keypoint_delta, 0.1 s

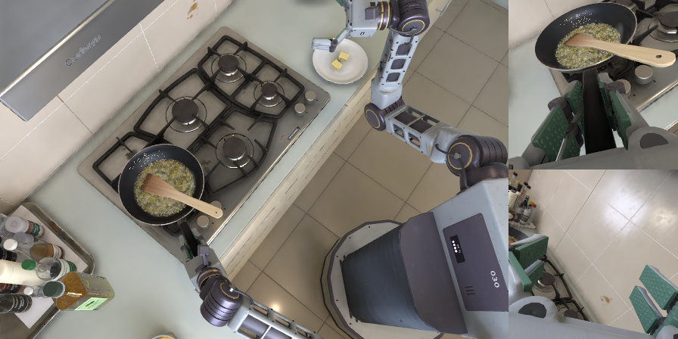R 141 710 652, -100 7 3, 0 -35 94, 112. L -168 1019 169, -41 59 69, 86 0 51, 24. Camera 1135, 0 94 35, 100 0 0

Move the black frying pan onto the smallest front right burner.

R500500500500500500500500500 L500498500479501488520501512
